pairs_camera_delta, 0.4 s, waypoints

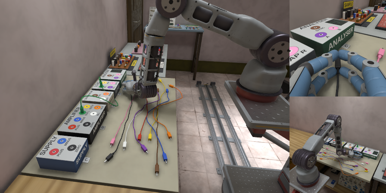R -101 -65 1097, -44 -14 89, 89 -22 40, 0, tips 18 -5 147, 18 8 147, -18 10 148, -18 -10 147. Base. Camera 514, 2 -87 -49

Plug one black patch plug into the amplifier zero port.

position x=-1 y=-2 z=+1 rotation rx=-5.9 ry=+1.6 rz=-2.9 thumb thumb_x=+0 thumb_y=+4 thumb_z=-2 index index_x=+0 index_y=-6 index_z=-2 middle middle_x=+0 middle_y=-8 middle_z=-3 ring ring_x=+0 ring_y=+8 ring_z=-3 | base forward=+0 left=+0 turn_left=+0.0
